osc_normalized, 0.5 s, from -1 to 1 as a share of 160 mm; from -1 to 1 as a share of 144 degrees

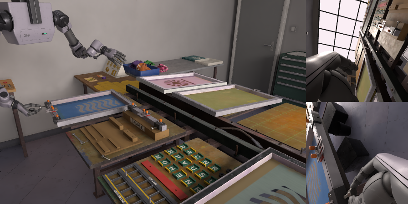R 89 -77 11, 36 93 2, 59 -22 -78, 3, tips 14 33 124, 21 58 126, 5 44 66, -12 41 58, -27 39 53. L 427 413 282, 42 53 -74, -90 36 -26, 96, tips 15 12 123, 26 -105 124, 5 -106 125, -16 -106 122, -40 -102 103. Base. Camera 1662 -883 668, -54 76 -36, 81 58 0

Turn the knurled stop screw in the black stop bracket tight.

[-0.002, 0.003, 0.016, 0.116, 0.294, 0.001, 0.99, 0.000, 0.000, 0.000, 0.000, 0.000, 0.000, 0.000, 0.007, -0.009, -0.001, 0.006, -0.003, -0.001, 0.006, -0.004, 0.000, 0.000, 0.000, 0.000, 0.000, 0.000, -1.00, 0.000, 0.000, 0.000, 0.000, 0.000, 0.000, 0.000, 0.000, 0.000, 0.000, 0.000, 0.000, 0.000, 0.000, 0.000, 0.000, 0.000, 0.000]
